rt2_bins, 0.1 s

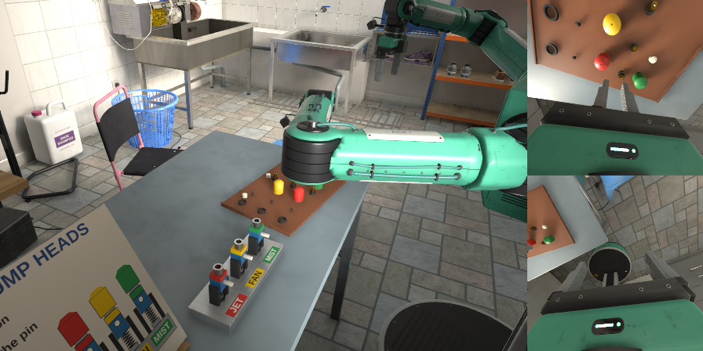R 549 -172 317, 0 0 -100, 0 -100 0, 110. L 556 210 98, -1 1 -100, 28 -96 -1, 23. Camera 30 1045 642, 56 -66 -50, -75 -66 3

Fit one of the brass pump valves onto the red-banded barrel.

0 128 128 128 128 128 128 0 128 126 121 128 128 128 201
